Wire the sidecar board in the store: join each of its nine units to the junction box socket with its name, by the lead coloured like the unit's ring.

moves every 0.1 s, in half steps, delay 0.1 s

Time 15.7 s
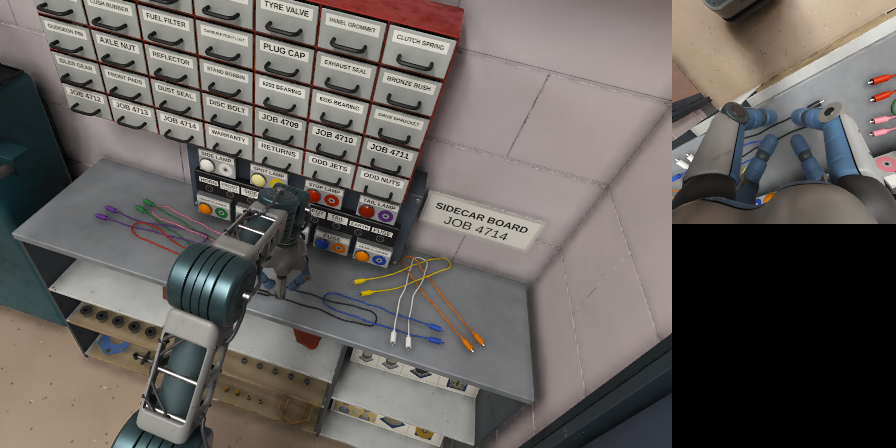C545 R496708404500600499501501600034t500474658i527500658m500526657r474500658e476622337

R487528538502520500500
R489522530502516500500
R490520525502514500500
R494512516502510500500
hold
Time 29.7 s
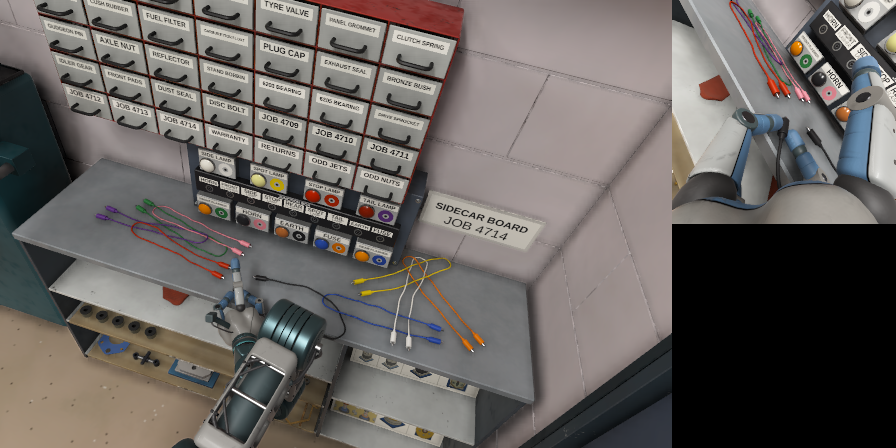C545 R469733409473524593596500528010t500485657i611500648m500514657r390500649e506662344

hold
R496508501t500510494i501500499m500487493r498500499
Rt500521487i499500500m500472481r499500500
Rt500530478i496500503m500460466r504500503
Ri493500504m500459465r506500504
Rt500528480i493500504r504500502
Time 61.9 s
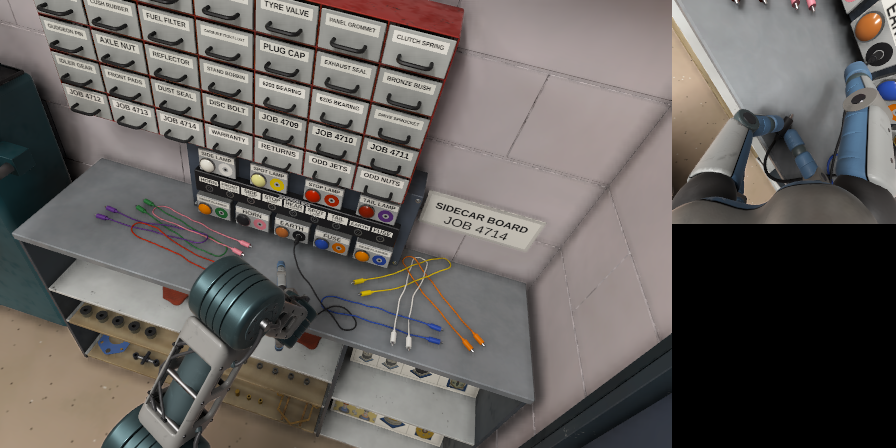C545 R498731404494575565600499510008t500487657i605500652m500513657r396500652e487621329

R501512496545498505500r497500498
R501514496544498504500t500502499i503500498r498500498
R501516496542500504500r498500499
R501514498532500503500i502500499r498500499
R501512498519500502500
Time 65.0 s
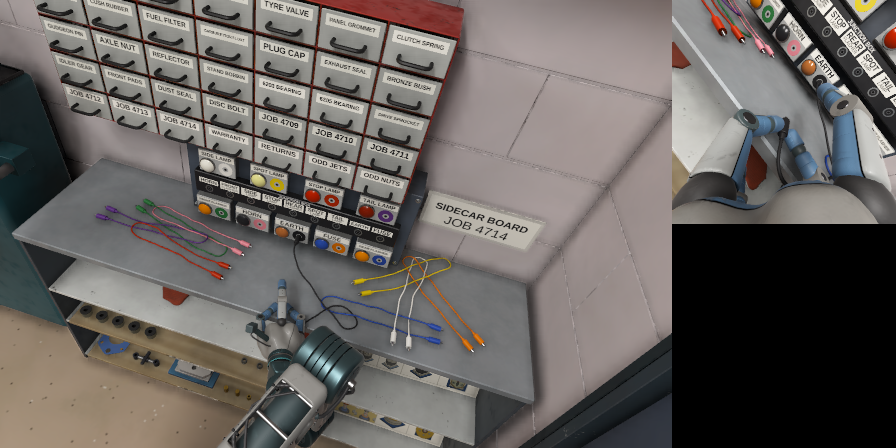C545 R498733403491523597600500509006t500487656i565500665m500513657r400500655e521663331

Ri479500500
hold
hold
R497494495
R494480491e491470488
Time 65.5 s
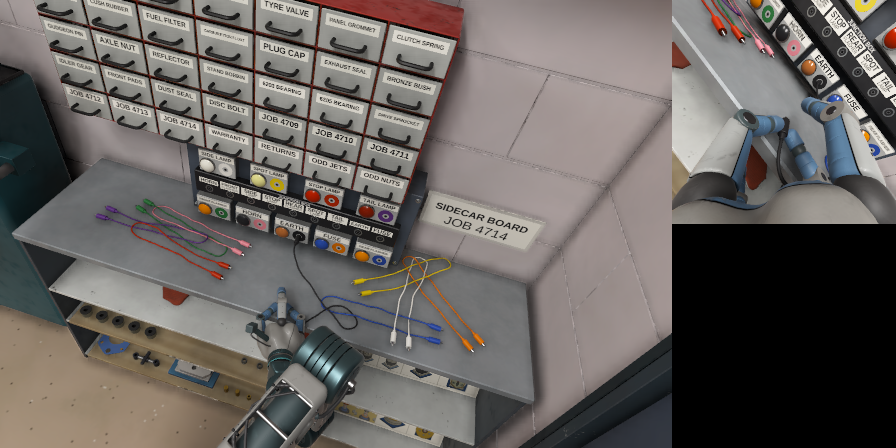C545 R498733403491524597600500509006t500487656i545500665m500513657r400500655e521663331

R493464487498502500500e486452485
R491452482496504501500e479436482
R488434478492508500500e470400477
R490416476490510500500e451372469
R492416485490510500500e442368465
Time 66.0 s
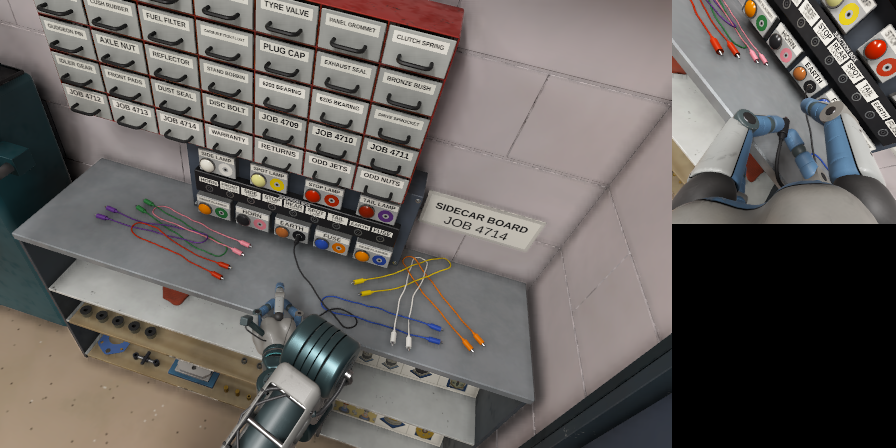C545 R496718397496529596600500504006t500487656i544500665m500513657r401500655e514640325

R496428501490510500500e429378462
R496436509490508500500e404386443
R513438526489510499500e393402436
R540440546487514499500e401430450
R551456557486516501500e429462480
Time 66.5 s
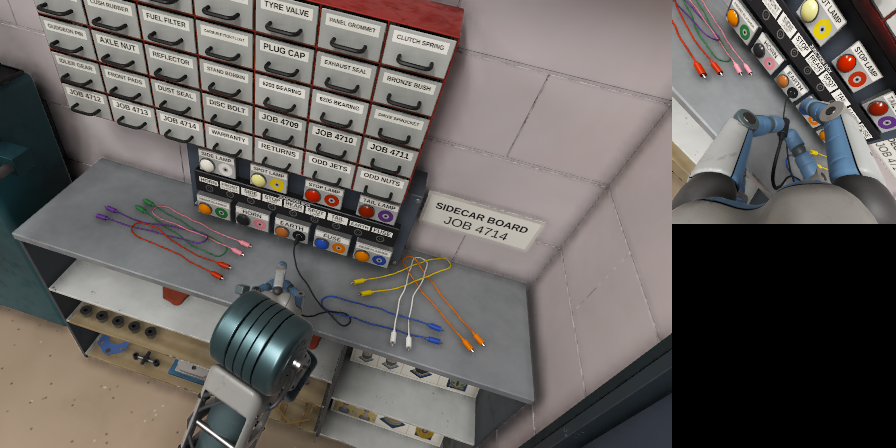C545 R498702400503536593600500496006t500487656i544500665m500513657r401500655e496616314

R548478554488514501500
R541490541492510500500
R526498529494506499500
R512500516
hold
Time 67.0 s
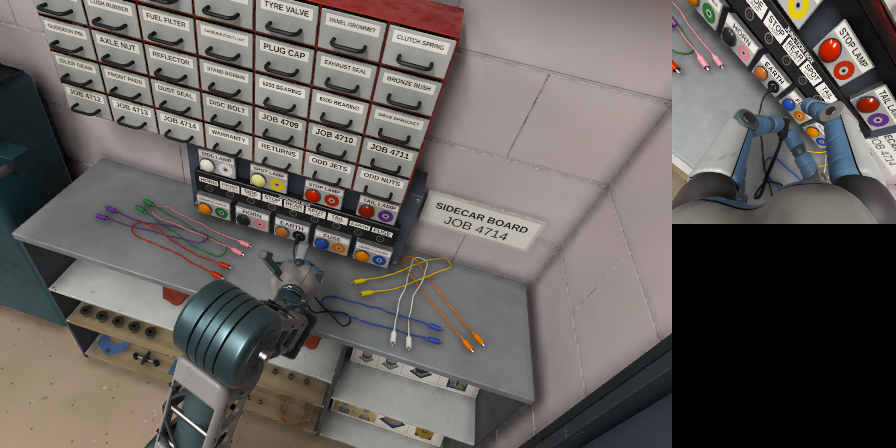C545 R508697412511544589599500487006t500487656i544500665m500513657r401500655e486612314

R502500501
hold
Ri484500497r501500500
Ri482500496
Ri484500496r515500506
Ri489500496r520500507
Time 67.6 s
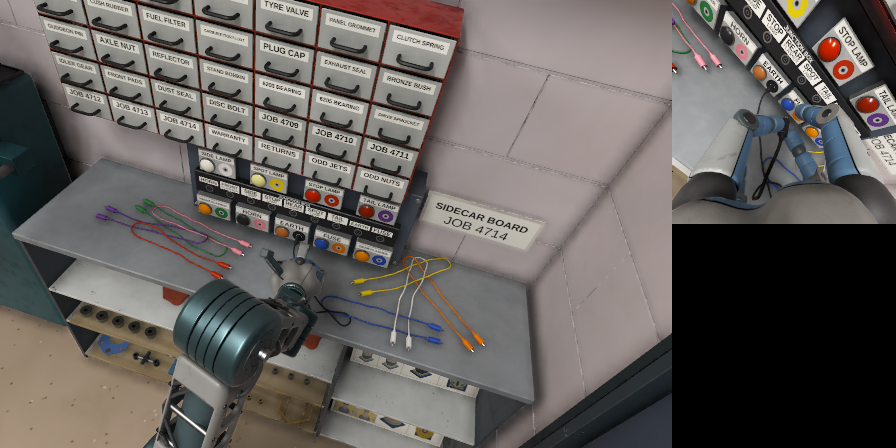C545 R509697412512544589599500487006t500487656i531500662m500513657r402500655e486612314

Ri492500496r520500507
Ri494500496r521500505
Rr521500504
Ri498500499r521500503
Rr521500501
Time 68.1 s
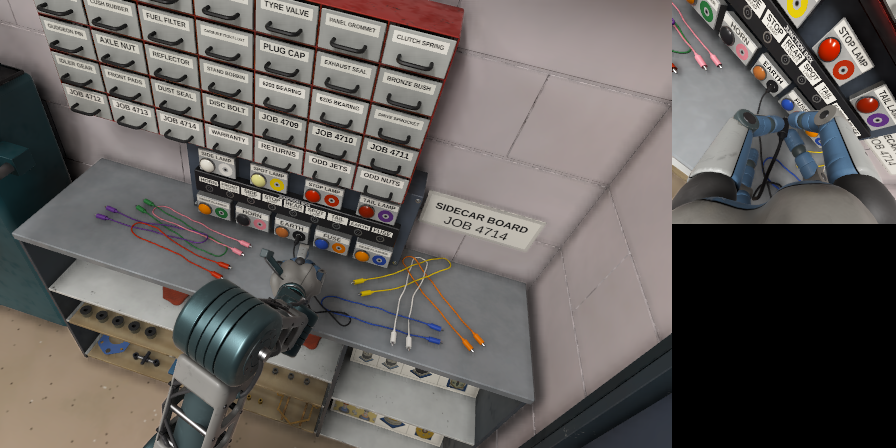C545 R509697412512544589599500487006t500487656i520500657m500513657r435500665e486612314

Rr521500500
hold
hold
R507500504501502494500
R518502508501502485500
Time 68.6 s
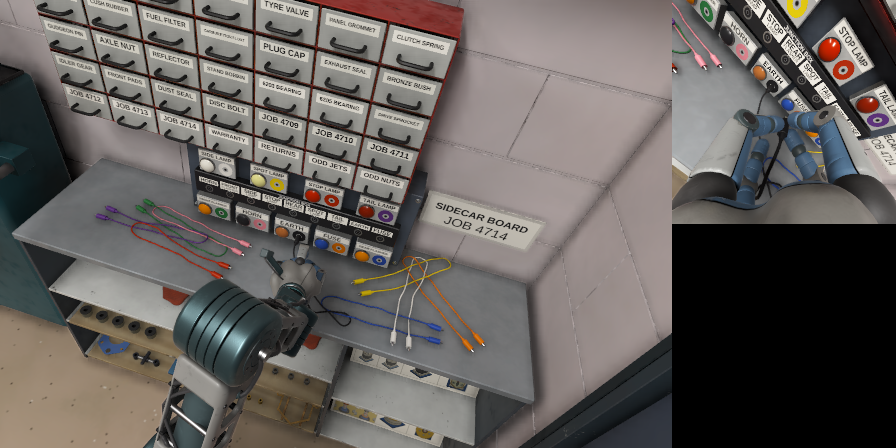C545 R509697412513543589599498487006t500487656i520500658m500513657r455500665e486612314

R530506513502502473500
R546508518503502462500
R557510523503504454500
R568512526503504446500
R569512528504504441500
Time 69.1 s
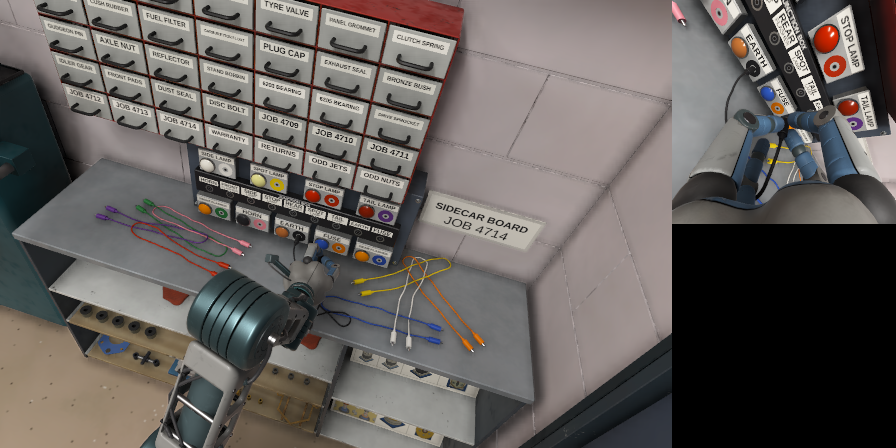C545 R523699418529534590592463484006t500487656i520500658m500513657r456500665e489617323

R567512529505504445500
R558510527503504454500
R550510527503504462500
R539506532503504472500
R528504538502502483500
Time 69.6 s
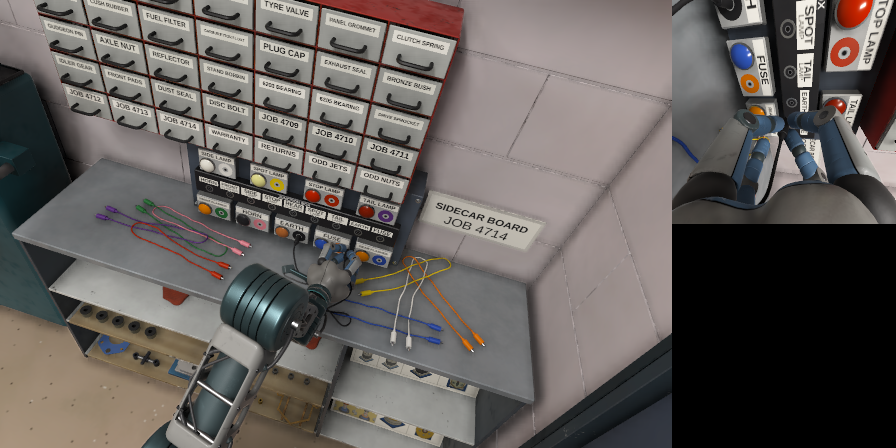C545 R538701426541516590570431480006t500487656i520500658m500513657r456500665e495628335

R518500541
R514500542
R511500534
R508500525
R505498511
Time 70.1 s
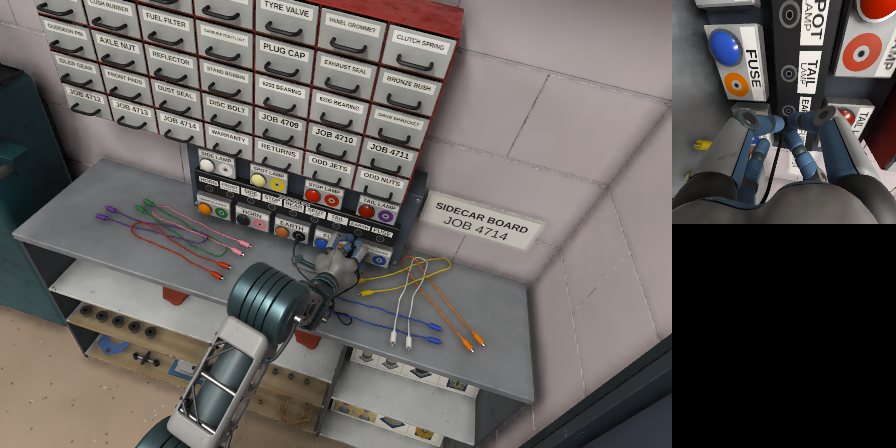C545 R541702436542515590568430480006t500487656i520500658m500513657r456500665e495633339

hold
R498500500
hold
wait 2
R502498508500500498500
R503498514
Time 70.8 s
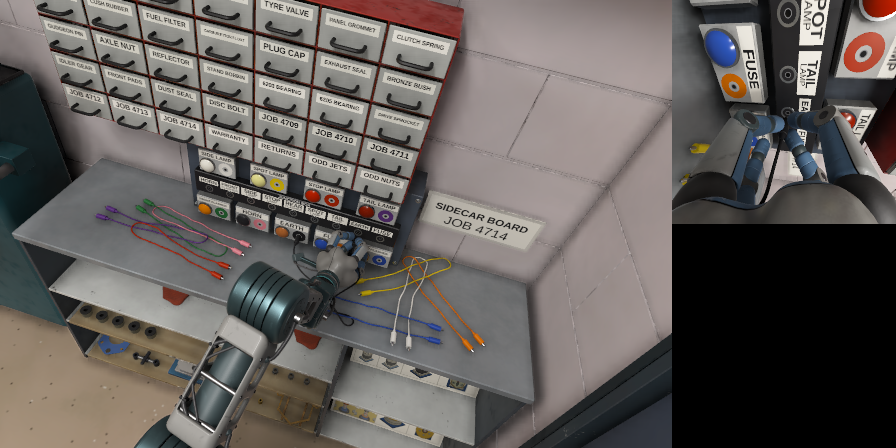C545 R541702436542515589568429480006t500487656i520500658m500513657r456500665e495634340

R504498516
R504498516
R503500514
R503500512
hold
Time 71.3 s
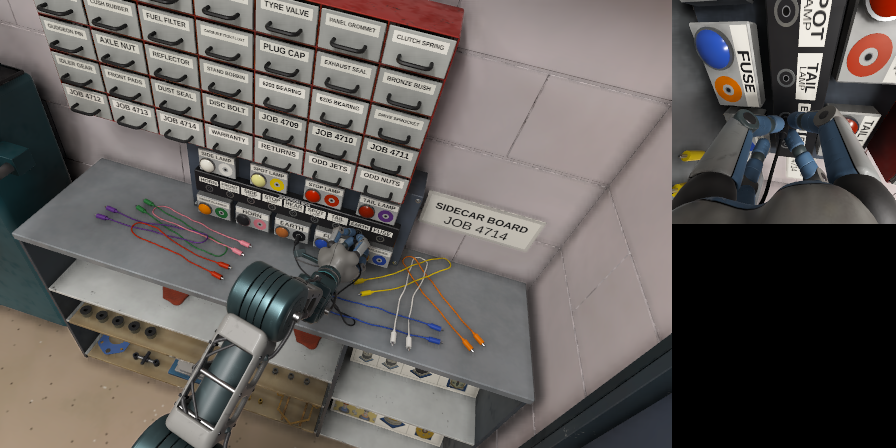C545 R542701440542515589567429480006t500487656i520500658m500513657r456500665e495635341

R502498508
hold
hold
R503498512
R504498517
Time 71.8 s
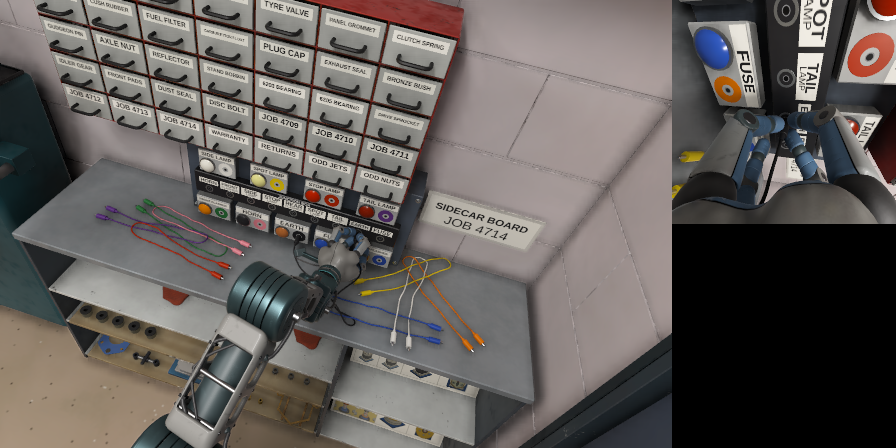C545 R542701440542515589567429480006t500487656i520500658m500513657r456500665e495635341

R505498521
R506498523
hold
hold
R504500516
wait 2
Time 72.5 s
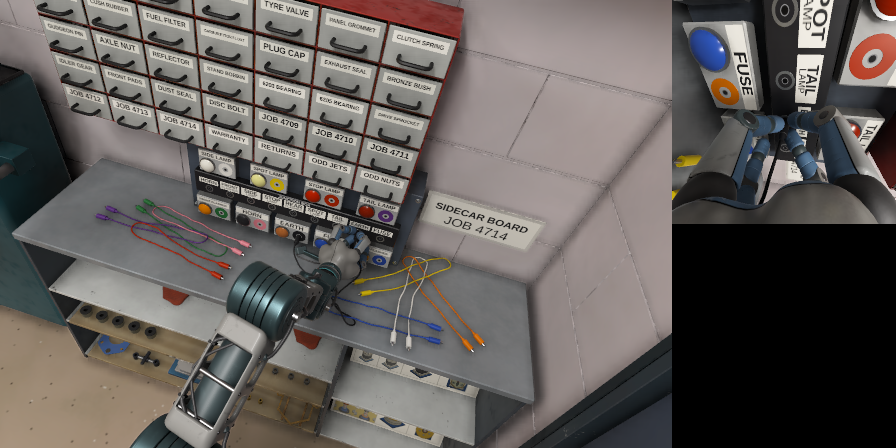C545 R543701442542515589567429480006t500487656i520500658m500512656r456500665e495636342

R503500512
R501500506
R500500502
R500500498
R499500496
hold
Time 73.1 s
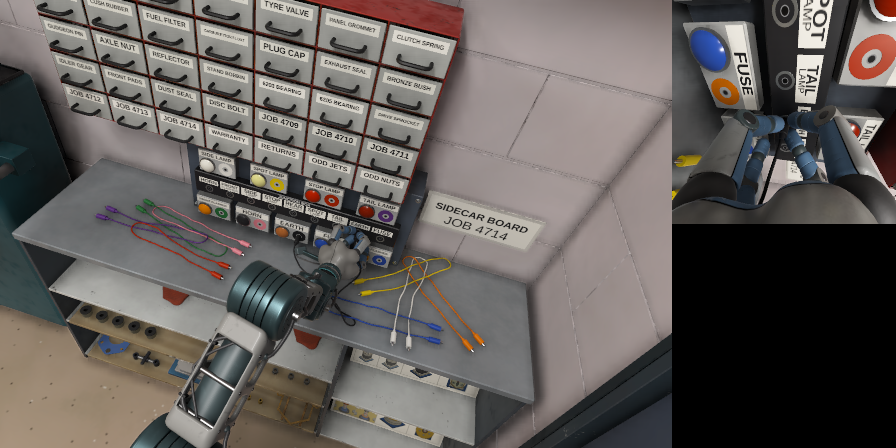C545 R543701441542515589567429480006t500487656i520500658m500513656r456500665e495636342

hold
Rt500512492m500475483r519500496
Rt500488498m500508500
Rt500489497r517500496
Rt500489497m500508500r510500496
Rt500491500m500508499r507500496
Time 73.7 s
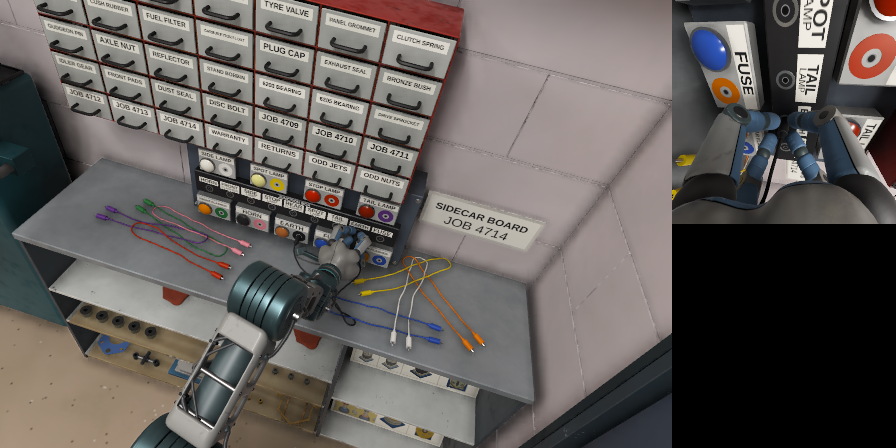C545 R542701441542515589567429480020t500478654i520500658m500517656r474500661e495636342

Rt500496503m500509501r505500497
Rt500500503m500506501
Rt500502503
Rm500501501
hold
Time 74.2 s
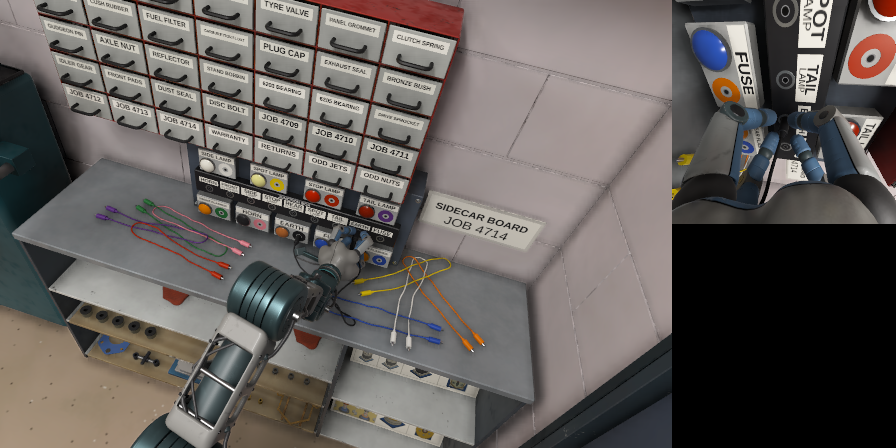C545 R542701441542515589567429480033t500474657i520500658m500526657r479500658e495636342

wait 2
R496500484
R492500467
R486498444
R478500429498500500500
R469498425490498500500
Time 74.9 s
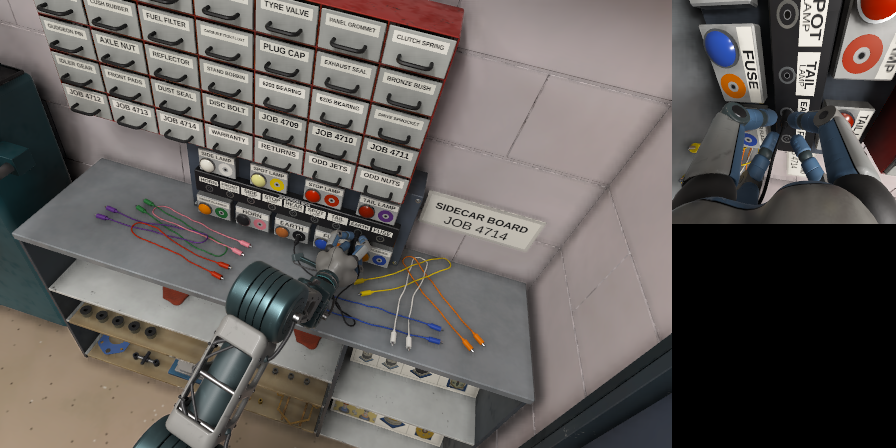C545 R540701432542515589567429480033t500474657i520500658m500526657r480500658e495630337

R456498430477496499500
R439496445461492499500
R421494462446488499500
R405498474436484499500
R395506485433480502500
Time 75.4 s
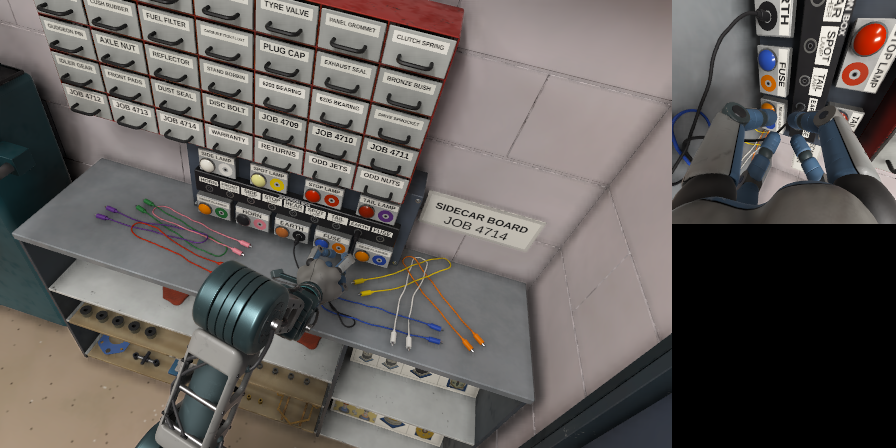C545 R527701418538538585567426503033t500474657i520500657m500526657r480500658e485617325

R385516502434476506500
R378522516434474508500
R376526524436472509500
R375526529439470511500
R379528528441472512500
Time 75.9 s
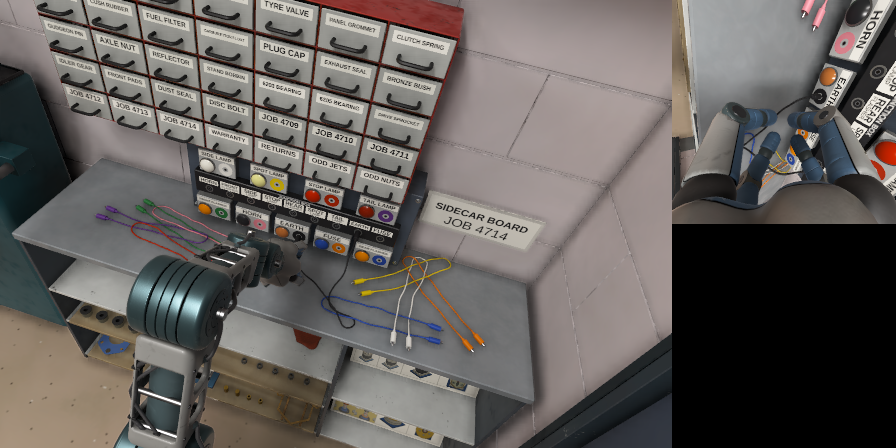C545 R497706418519581555563447557033t500474657i520500657m500526657r480500658e469613324

R387528528445474511500
R401524524452476508500
R418520520461480508500
R435516514468484506500
R455514509476488504500
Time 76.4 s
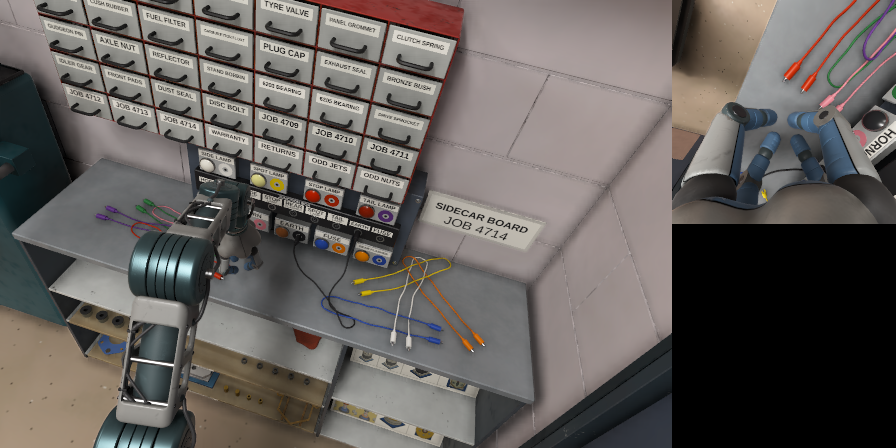C545 R468713423503599515549486586033t500474657i520500657m500526657r480500658e460625345

R467510508484492504500
R475506508490494502500
R486504503494498501500
hold
hold
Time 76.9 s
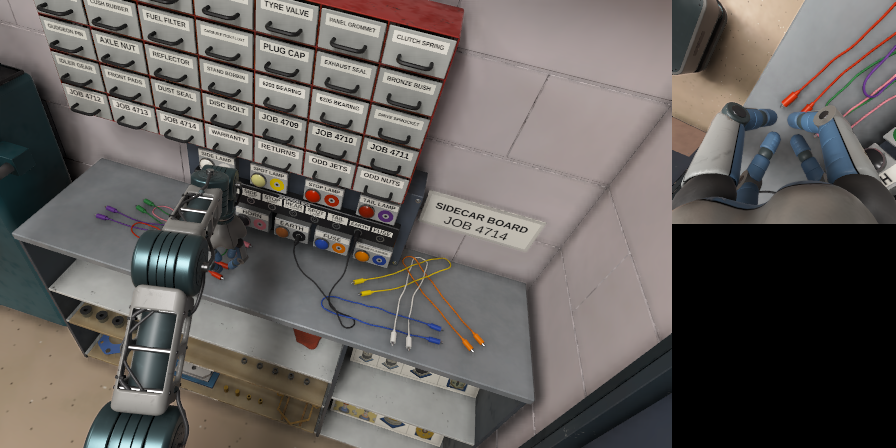C545 R459716424500600500543500591033t500474657i520500657m500526657r480500658e456634354

hold
R492508502t500505500i536500507m500495500r464500507
R486518503i604500480r396500480
R480526503t500505500
R480528503500502500500t500503499i571500474m500496499r430500473
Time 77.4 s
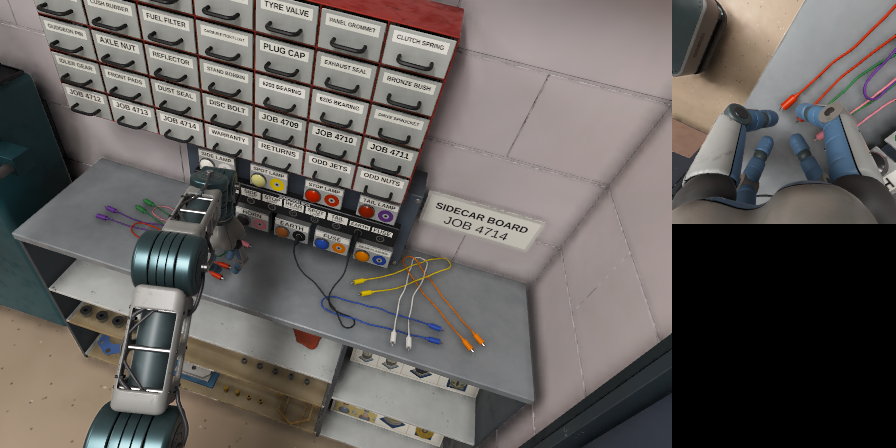C545 R458718425500600500543500590027t500478658i553500664m500523657r447500665e455635355

R480528503t500509496i522500487m500487494r478500486
R482528502500502500500t500503499i508500494m500495498r493500494
R486526501t500506497i498500502m500490495r502500502
R490522502t500495502i503500497m500506503r497500497
R494520501
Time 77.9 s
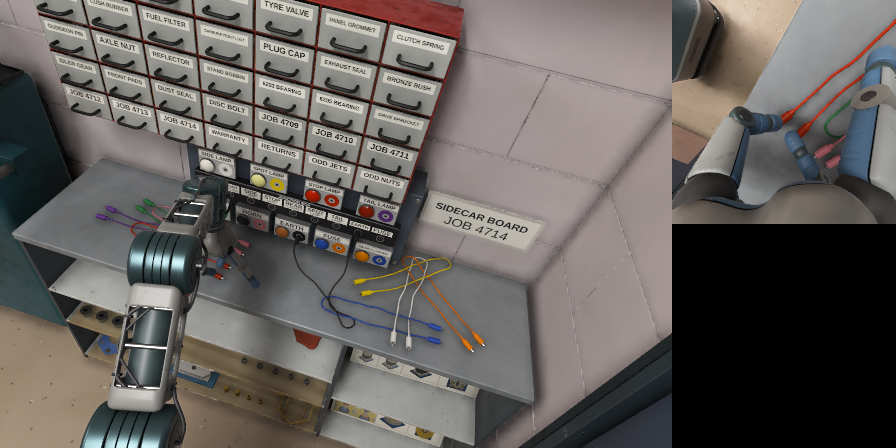C545 R453725425500600500544500590011t500484655i622500640m500514654r378500640e453637357

R496518501500502500500m500507504r497500497
R498518500t500498501
R500518500
R501516498
R502514500
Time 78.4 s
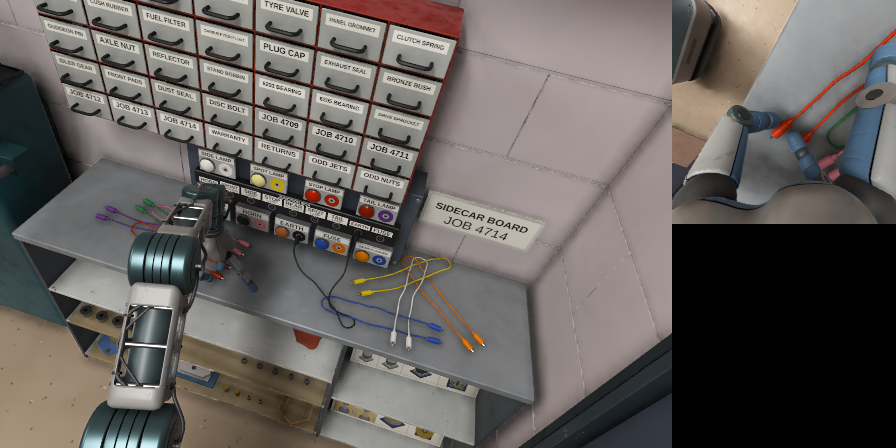C545 R452731425500600500545500589021t500480657i624500638m500520657r376500638e452640358

hold
hold
R500508500t500504500m500496500
hold
hold
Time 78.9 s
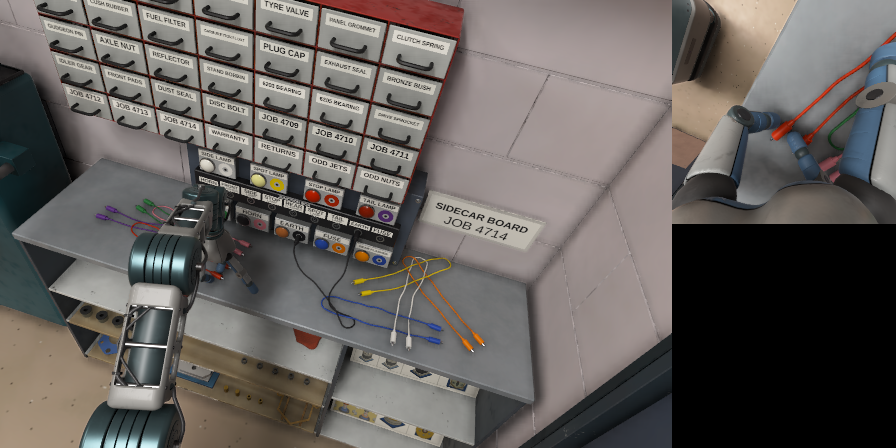C545 R452731425500600500545500589018t500482657i624500638m500518657r376500638e452640358

Rt500504501m500496501
Rm500496501
Rt500504500m500496500
Rt500502499m500496498
Rt500506496i496500504m500490494r504500504
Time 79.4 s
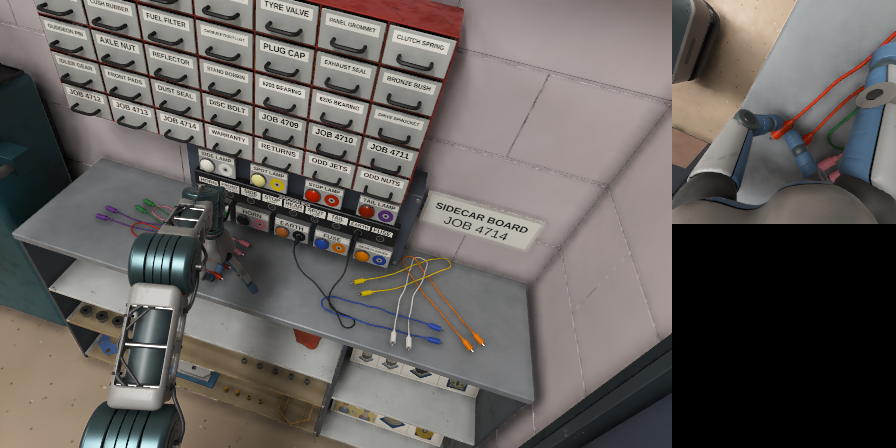C545 R452731425500600500545500589009t500486658i624500638m500514658r376500638e452640358

Rt500510494i493500506m500484490r507500506
Rt500511494m500483490
Ri493500505r507500505
Ri493500505r507500505
Ri493500505r507500505
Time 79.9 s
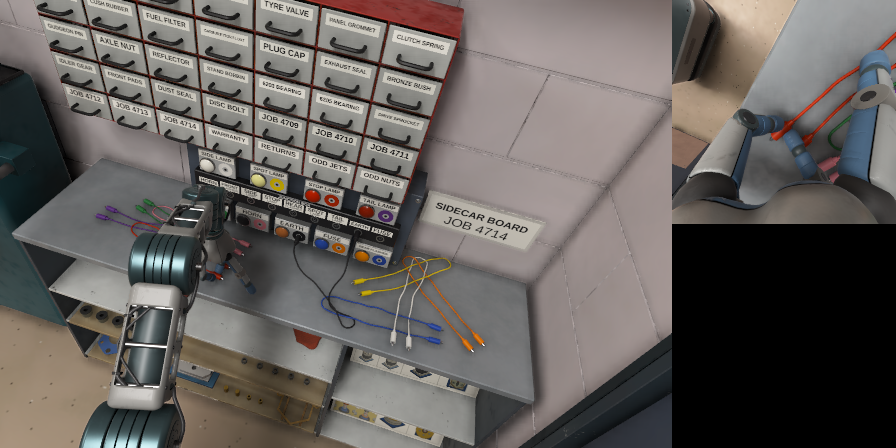C545 R452731425500600500545500589007t500487656i616500645m500513656r384500645e452640358

Ri493500505r507500505
Ri493500505r507500505
Ri493500504r507500504
R500494500i493500504r507500504
R501482498500498500500i493500504r507500504
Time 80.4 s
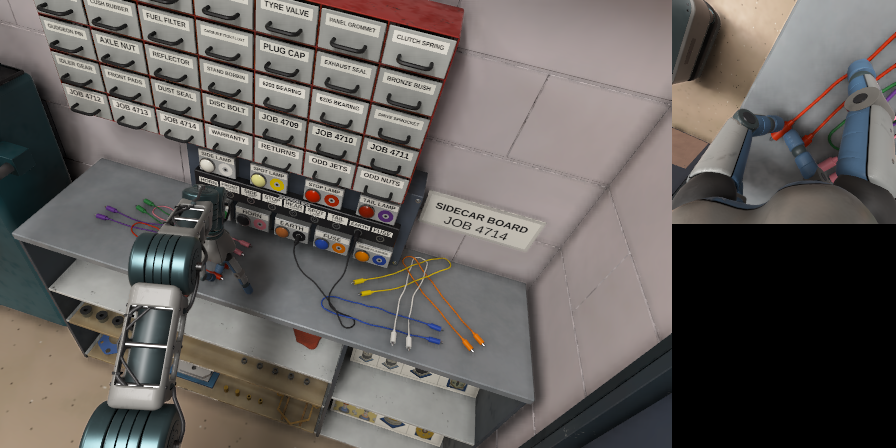C545 R452731425500600500545500589007t500487656i605500652m500513656r395500652e452640358

R501472496500490500500i493500504r507500503
R502470491500478500500
R503472487500462500500
R508472482500448500500
R515474478500438500500
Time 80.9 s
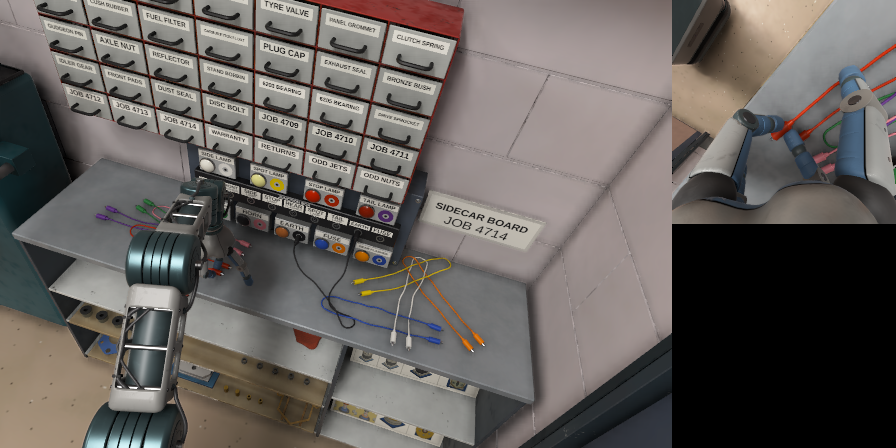C545 R453725423500600500525500597007t500487656i599500656m500513656r402500655e453636355

R519480477500432500500
R532490478498432500500
R542500479498432500500
R551510479500432500500
R553512481500434500500
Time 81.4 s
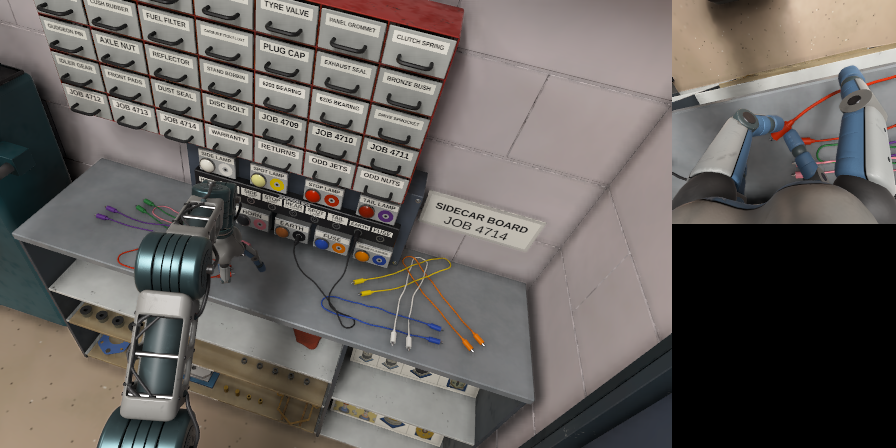C545 R461722417500600500463500593007t500487656i598500656m500513656r402500655e459631350

R550512484500440500500e538504488
R542512486500446500500
R534512488500458498500
R524512490500470498500
R514520490500482500500
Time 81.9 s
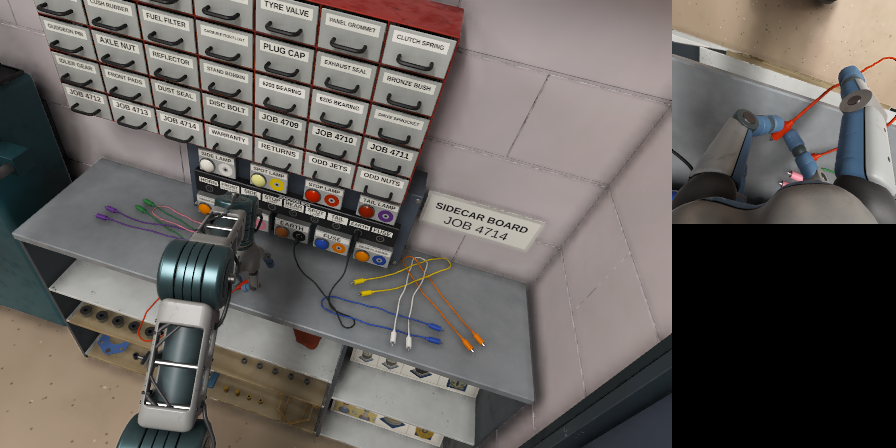C545 R472725413500600500424500565007t500487656i598500656m500513656r402500655e467631347

R505526488500492500500
R498526492
R498520492
R501510496500500500500
hold
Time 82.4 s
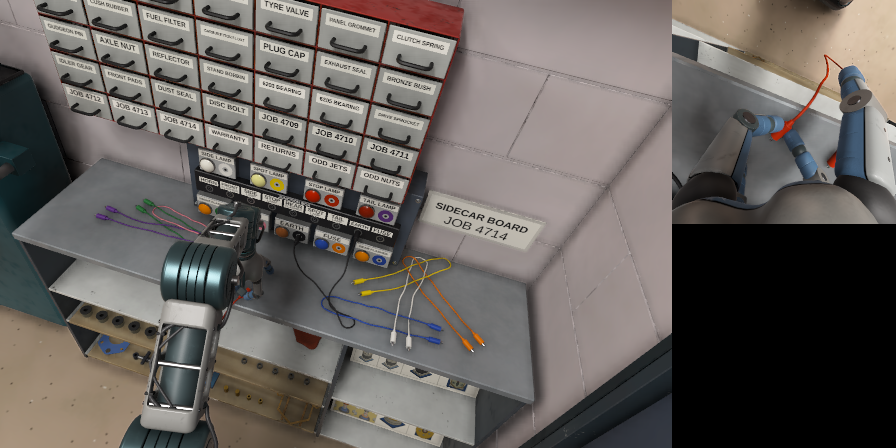C545 R474731411500600500420500560007t500487656i598500656m500513656r402500655e469632348

hold
R498500499514500490500t500509495m500486492r501500501
R495502495530500478500t500507497m500489495
R494498493536500472500t500505498m500491496
R496500493536500472500t500504498m500493496
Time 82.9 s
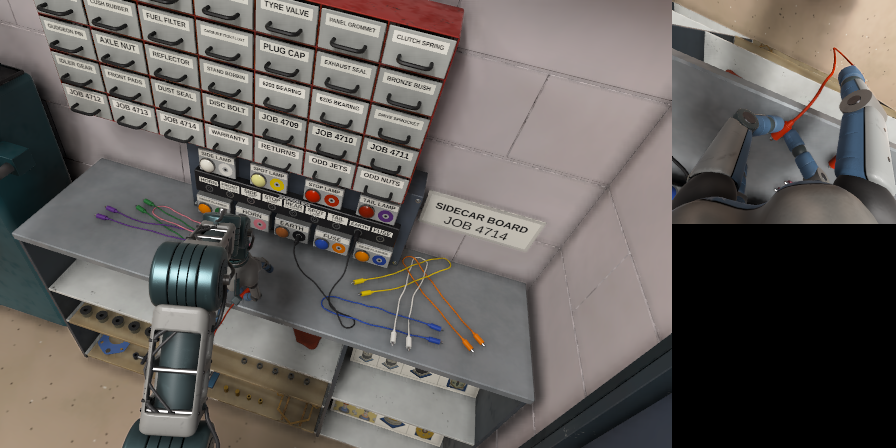C545 R473731411510599514420500560007t500487657i598500656m500513657r403500656e466628344

R497500495534500471500t500504498i500500499m500494497r498500499
R496502493534500471500t500503498i502500498m500495497r496500498
R495504495536500472500t500503499i505500497m500495498r494500497
R497504495536502472500i506500497r494500497
R495506495535502473500t500502499i507500497m500496498r494500497
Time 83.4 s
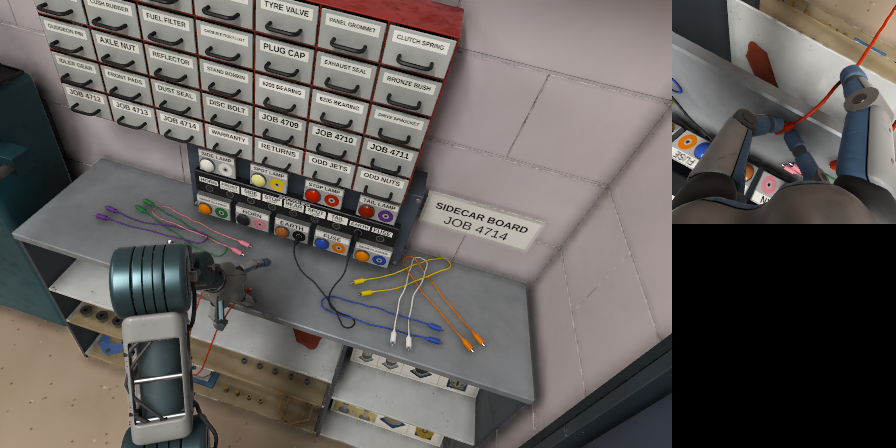C545 R473731410535581547420500560008t500487657i602500653m500513657r398500654e453622337

R495508497535500473500t500502499i506500497r494500497
R497510497536500471500i505500497r495500497
R497514497536500471500r496500497
R495514497535500473500i503500498r497500498e411592539
R495516497535500473500m500497499e413612532
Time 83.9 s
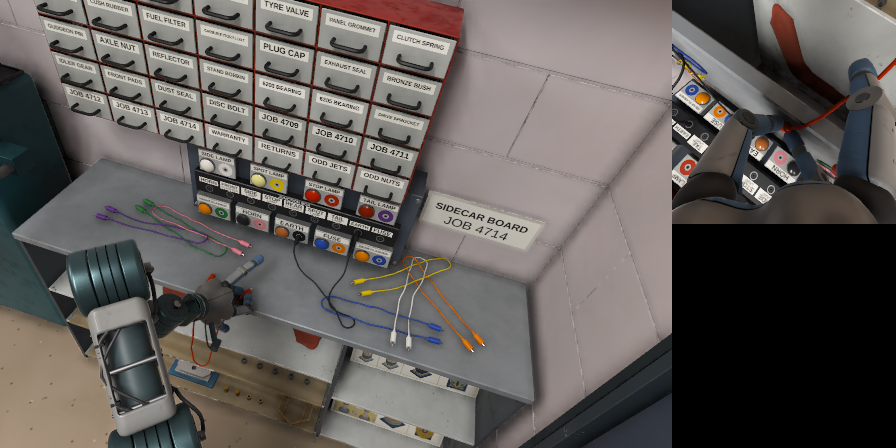C545 R473732410551554567420500560008t500486657i608500650m500513656r392500650e437632343

R498518499536502472500i502500499r498500499
R496518499533502475500
R498516499521500485500i501500499
R500510500509500494500
hold
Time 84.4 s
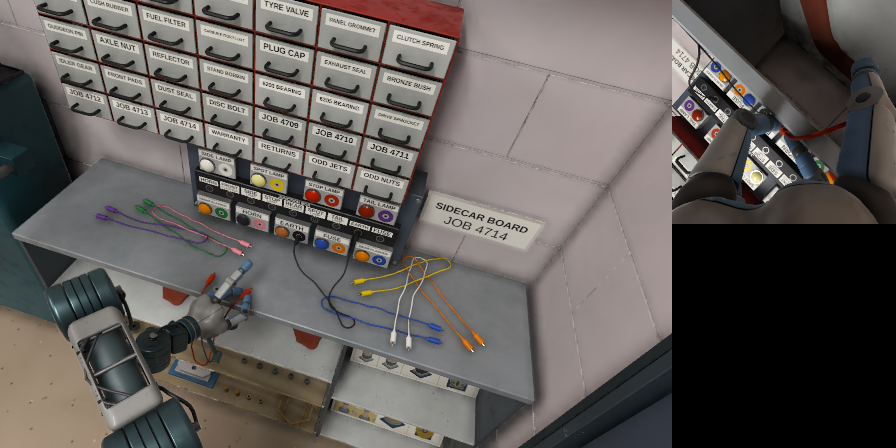C545 R472733410558524578420500559010t500485657i610500649m500514657r389500649e420660348

hold
hold
Rt500506497i502500499m500492496r498500499
Rt500516492i501500500m500478487r499500499
Rt500526483i498500502m500464472r502500501
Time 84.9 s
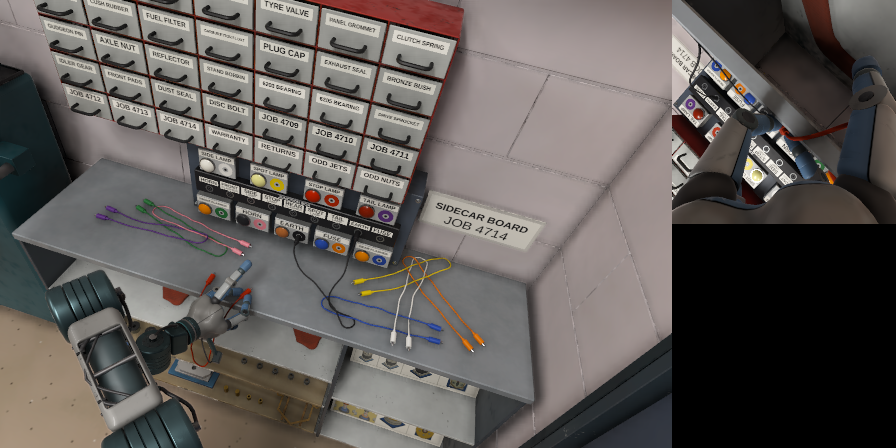C545 R472733410558523578420500559009t500485657i611500648m500513657r388500648e420660348

Rt500531478i493500504m500458464r505500503
Ri493500504r507500504
Ri493500504m500459464r507500504
Ri492500504r508500504
Rr507500504
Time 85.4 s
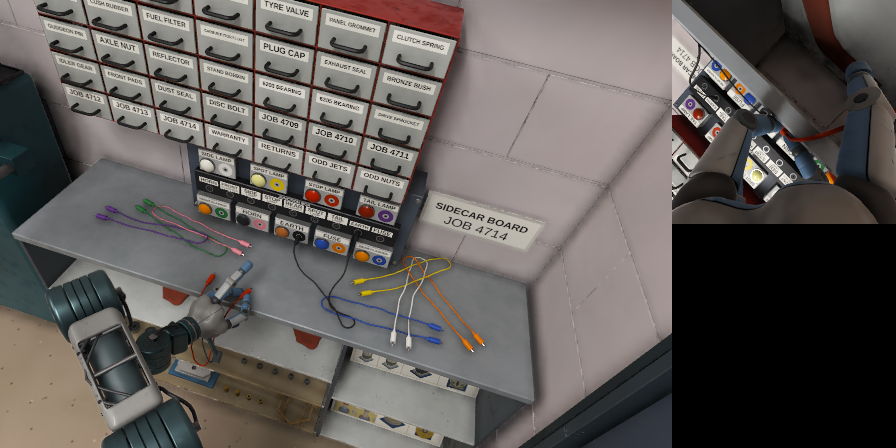C545 R472733410558523578420500559006t500487656i604500652m500512656r395500652e420660348

hold
Rt500529480i497500502r501500501
Rt500528482r503500500
Rr513500505
Rr520500507
Rr520500507
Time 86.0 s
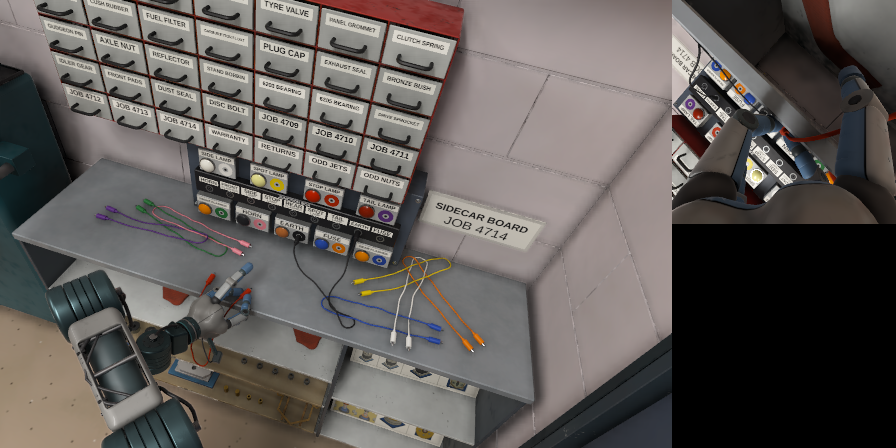C545 R472733410558523578420500559006t500486657i598500656m500512656r404500656e420660348

Rr521500505
Rr521500504
Rr521500503
Rr521500501
Rr521500500
